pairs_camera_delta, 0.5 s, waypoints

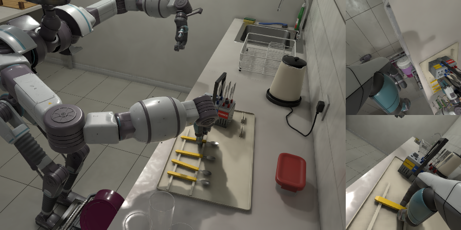R 115 98 1260, -5 81 59, 36 -53 76, 0, tips 22 43 153, 24 72 155, 9 54 86. L 36 -377 1568, -17 54 -83, 6 -83 -55, 29, tips 22 -34 153, 30 -82 155, 6 -83 154. Base. Camera 1699, 7 -83 -56

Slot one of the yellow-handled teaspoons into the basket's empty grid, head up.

R: position x=+0 y=-16 z=-7 rotation rx=+0.0 ry=+0.2 rz=-0.3 grip=+1 thumb thumb_x=+0 thumb_y=+7 thumb_z=-2 index index_x=+1 index_y=-7 index_z=-2 middle middle_x=+0 middle_y=+1 middle_z=-6 | L: grip=+1 thumb thumb_x=+0 thumb_y=+0 thumb_z=+0 index index_x=+0 index_y=+1 index_z=+0 middle middle_x=+0 middle_y=+0 middle_z=+0 | base forward=+0 left=+0 turn_left=+0.0
